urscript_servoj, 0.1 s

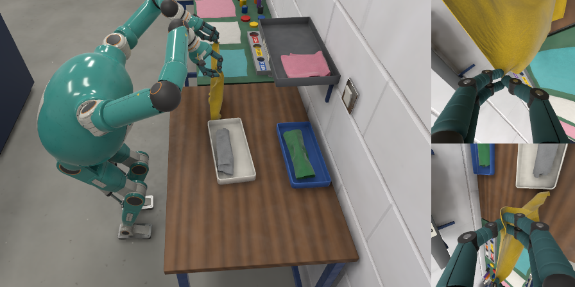R joints 145 56 -75 107 89 -90 -103, 523 -27 258, 58 7 -81, -81 -11 -58, 0, tips 0 -5 144, 12 8 146, -12 8 145. L joints 120 84 -51 130 -107 93 -143, 527 202 262, 78 -1 -63, -51 58 -64, 0, tips 0 6 144, 12 -7 146, -12 -4 145. Torso joints 367. Base. Camera 451 -1133 1045, 4 68 -74, 100 -6 -1
servoj([2.5285, 0.9687, -1.3024, 1.8679, 1.5508, -1.5719, -1.7995]) # right
rq_move(255) # right
set_thumb([0.000, -0.005, 0.144]) # right
set_index([0.012, 0.008, 0.146]) # right
set_middle([-0.012, 0.008, 0.145]) # right
servoj([2.1007, 1.4589, -0.8862, 2.2644, -1.8592, 1.6149, -2.4903]) # left
rq_move(255) # left
set_thumb([0.000, 0.006, 0.144]) # left
set_index([0.012, -0.007, 0.146]) # left
set_middle([-0.012, -0.004, 0.145]) # left
set_torso([0.367])
set_base([0.000, 0.000, 0.0000])

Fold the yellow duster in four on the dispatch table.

servoj([2.5177, 0.9632, -1.3324, 1.8401, 1.5124, -1.5369, -1.8247]) # right
set_thumb([0.000, -0.001, 0.142]) # right
set_index([0.012, 0.003, 0.144]) # right
set_middle([-0.012, 0.003, 0.143]) # right
servoj([2.0786, 1.4371, -0.9064, 2.2176, -1.8951, 1.5887, -2.5185]) # left
set_thumb([0.000, 0.002, 0.142]) # left
set_index([0.012, -0.003, 0.144]) # left
set_middle([-0.012, -0.002, 0.144]) # left
set_torso([0.365])
set_base([0.000, 0.000, 0.0001])
